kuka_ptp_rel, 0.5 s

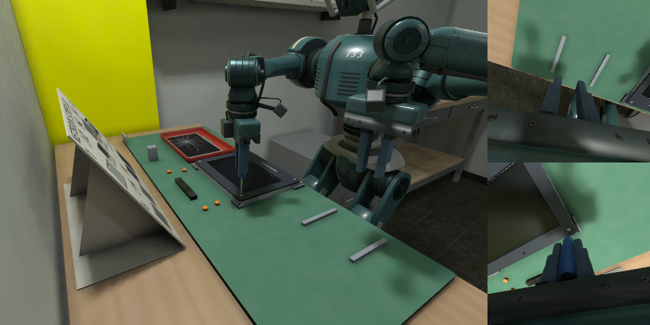R joints 88 -15 -80 46 -99 96 72, 507 122 114, 0 0 -100, 19 98 0, 17. L joints 121 77 -108 115 -79 98 -130, 374 360 182, 0 0 -100, 21 -98 0, 22. Torso joints 388. Base. Camera 793 647 392, -44 -80 -41, -88 48 2

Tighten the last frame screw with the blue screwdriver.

R: PTP_REL {A1 0.84, A2 0.46, A3 -1.87, A4 0.56, A5 2.17, A6 -1.08, A7 -56.11}
R: GRIP(0.3)
